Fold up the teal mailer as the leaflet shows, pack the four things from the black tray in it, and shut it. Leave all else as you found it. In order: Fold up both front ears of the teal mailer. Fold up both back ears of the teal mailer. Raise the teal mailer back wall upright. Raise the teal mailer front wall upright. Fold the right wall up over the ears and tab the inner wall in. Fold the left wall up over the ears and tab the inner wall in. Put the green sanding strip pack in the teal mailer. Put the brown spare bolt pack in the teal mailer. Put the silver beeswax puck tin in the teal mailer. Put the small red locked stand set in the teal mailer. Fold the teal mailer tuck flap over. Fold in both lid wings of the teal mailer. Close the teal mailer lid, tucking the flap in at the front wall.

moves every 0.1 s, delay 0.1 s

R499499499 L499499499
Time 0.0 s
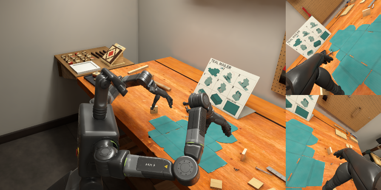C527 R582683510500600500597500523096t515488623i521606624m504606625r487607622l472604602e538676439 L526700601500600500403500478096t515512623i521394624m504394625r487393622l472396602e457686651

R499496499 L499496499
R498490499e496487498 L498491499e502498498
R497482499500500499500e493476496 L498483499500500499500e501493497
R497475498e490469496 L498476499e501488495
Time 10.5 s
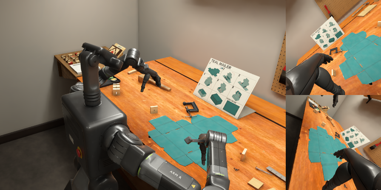C527 R566697493501599517506483598096t515488623i521606624m504606625r487607622l472604602e548659386 L509661589500600500415500447096t531504625i522391622m504390625r487392621l472396602e430656608

Lt526411455i504473480m500466484r496471483l491486489
Lt489427458m500478486r497480486l490484486
Lm500490491r498490492
Lt489486491i501499499m501495495r499495495l496494493
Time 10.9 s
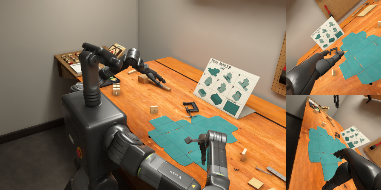C527 R566697493501599517506483598096t515488623i521606624m504606625r487607622l472604602e548659386 L509661589500600500415500447035t569407580i526360601m504353609r484362605l463382591e430656608

Lt494500503i501505505m500515510r499502502l499498497
Lt493509512i502513511m501568519r502538518l502517512
Lt484515516i503521516m501604487r505588505l509559515
Lt477517513i503519512m501586449r507596461l516581485
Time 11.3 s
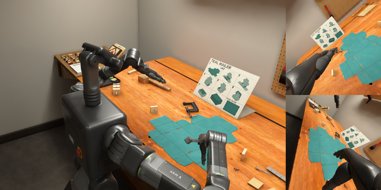C527 R566697493501599517506483598096t515488623i521606624m504606625r487607622l472604602e548659386 L509661589500600500415500447018t558402581i527365606m504374621r483369610l461382591e430656608

Lt481514507i501513507m501542441r506562441l514562455
Lt488508502i499511505r502518455l510526456
Ll504503478
Lt499502501m500500496r500499494l501500494
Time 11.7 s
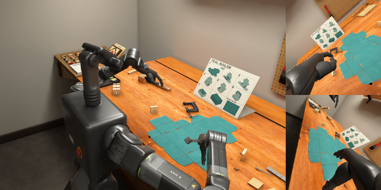C527 R566697493501599517506483598096t515488623i521606624m504606625r487607622l472604602e548659386 L509661589500600500415500447000t534420594i529387620m506460566r490464564l478463560e430656608

Rt502501500i500501499 Lr500499495l500499495
Rt527518502i501506497m500506499r500502499 Lr500500498l500500498
Rt554548492i503523488m500519496r499511496l498503498 Lt500501500r500499498l500500498
Rt557576473i504530481m500534487r497525488l495507495 Ll500499499
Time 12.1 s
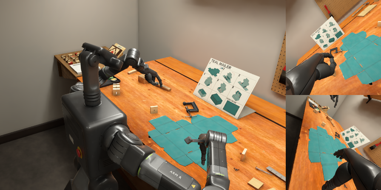C527 R566697493501599517506483598096t522491624i521607623m504607625r487607621l472604602e548659386 L509661589500600500415500447000t533421595i528390621m506460564r490463559l478463555e430656608

Rt526589455i504527480m500534484r496529483l491514489 Ll500499499
Rt489573458m500526482r497520487l490516485
Rr498510492l493512488
Rt489514491i501501499r499505495l497505494
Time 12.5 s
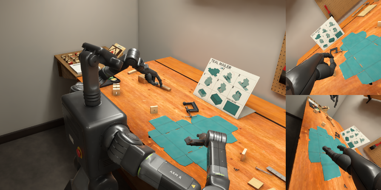C527 R566697493501599517506483598042t574586585i526639602m504647609r484637606l464616593e548659386 L509661589500600500415500447000t533422594i528390621m506460564r490462558l478462554e430656608

Rt494501503i501495505m501487511r500497502l499500499
Rt493491512i502486512m501430522r502458519l501485510
Rt484485516i503479516m501394489r505410502l508444512
Rt477482513i502482512m501410451r507406458l515421482
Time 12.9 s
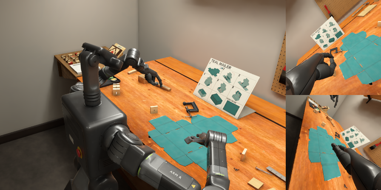C527 R566697493501599517506483598019t558598581i527635606m504630620r484630610l461615594e548659386 L509661589500600500415500447000t533422594i528390621m506460564r490462558l478462554e430656608

Rt480486507m501457441r506442440l514438454
Rt488492504i500490505l510474456
Rt496497500i500492503m500500489r500500486l504498479
Rt500498501m500500496r500501494l501500494
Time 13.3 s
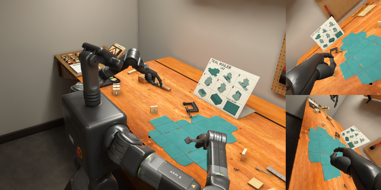C527 R566697493501599517506483598000t534580595i529616619m506540568r491537564l477536562e548659385 L509661589500600500415500447000t533422594i528390621m506460564r490462558l478462554e430656608

R499503499t500498500l500501496 L498505500500503499500
R497512497500499501500 L495519502499510498500
R495521496500498502500t500499500 L492534504499516497500
R494526496500497503500 L490541505498520497500
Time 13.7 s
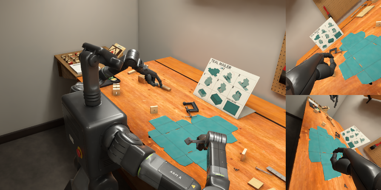C527 R566700492500599517505483598000t533578595i529610621m506540564r491538559l478537555e547660385 L508666589501600499411500454000t533422594i528390621m506460564r490462558l478462554e422659607

R494526497501497503500 L489542504498521496500
R494527496501497503500t499500500 L490542504498521496500
R495527496500498503500 L491542504498520496500
R495527496500497502500 L491541505498520496500
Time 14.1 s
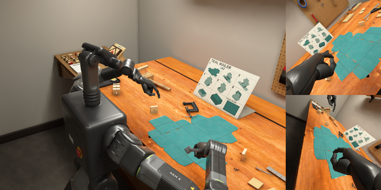C527 R564709491496598518502482598000t533578595i529610621m506540564r491538559l478537555e546663384 L505680591505600496403504477000t533422594i528390621m506460564r490462558l478462554e408661606

R496526497500497502500 L491542505498520496500
R496524497500498502500 L492541505498520496500
R496523497500498502500 L492542504498521496500
R497521498 L492542505498521496500
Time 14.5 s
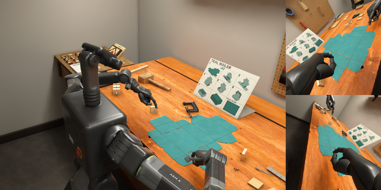C527 R562720490493598517499483598000t532578595i529610621m506540564r491538559l478537555e545666385 L501696592508599492400508503000t533422594i528390621m506460564r490462558l478462554e397660603

R498519499500499501500 L491542504499521496500
R499516500 L491542504499521496500
R499513500 L492542504499520496500
R499510500 L493541503499517497500
